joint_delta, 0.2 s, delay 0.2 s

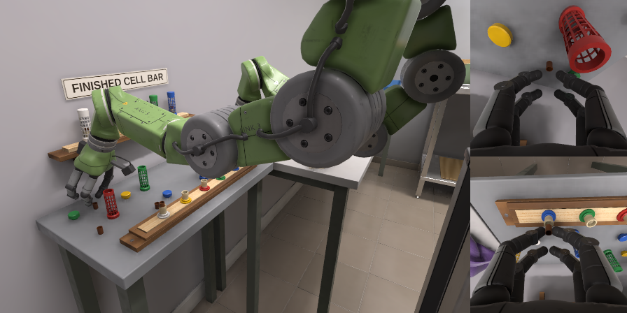R joints -8 -21 45 97 132 127 52, 487 -151 877, 34 0 -94, -1 100 0, 8, tips 18 -11 147, 18 13 146, -18 8 146, -18 -9 145. L joints -4 10 46 44 15 -91 -35, 679 207 841, 41 18 -90, -39 92 0, 21, tips 19 18 147, 18 -18 147, -18 -18 146, -18 18 147. Torso joints 696. Base. Camera 29 509 1191, 51 -77 -38, -83 -55 -1

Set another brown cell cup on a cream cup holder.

R499501488501509485510492t500503499i500497499m500501500r500499500 L499501482495488526495490t500495500i500505500m500505500r500495500 B500500500
